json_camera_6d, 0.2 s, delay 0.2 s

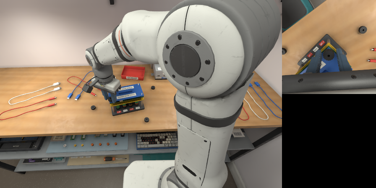R -143 21 605, -1 66 75, -91 -32 28, 33. Base. Camera 582, 0 -67 -74
{"arm": {"position": [-0.143, 0.021, 0.605], "rotation": [-0.422, 0.676, -0.604, -0.906, -0.320, 0.276], "gripper": 0.033}, "base": [0.000, 0.000, 0.000]}

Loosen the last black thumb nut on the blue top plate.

{"arm": {"position": [-0.144, 0.021, 0.605], "rotation": [-0.988, 0.116, -0.105, -0.156, -0.737, 0.657], "gripper": 0.033}, "base": [0.000, 0.000, 0.000]}
